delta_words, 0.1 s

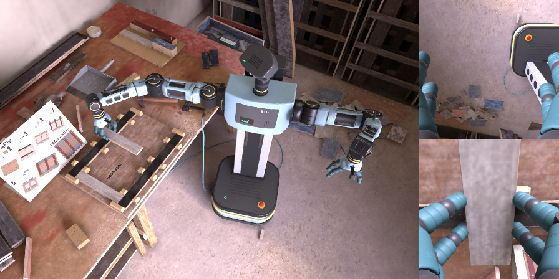R -544 1458 1105, 9 99 -6, -54 -1 -84, 43, tips 18 -29 130, 19 30 131, -19 30 131, -19 -29 131. L 574 1339 777, 0 100 0, -97 0 23, 112, tips 19 66 131, 19 -66 131, -19 -66 131, -19 66 131. Base. Camera 2382, -1 81 59, 100 1 0

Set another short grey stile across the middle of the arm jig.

R right 7 down 10 near 8 tipaway 0 close 15t500532487i499450470m499450470r499547473 L right 0 B500500500
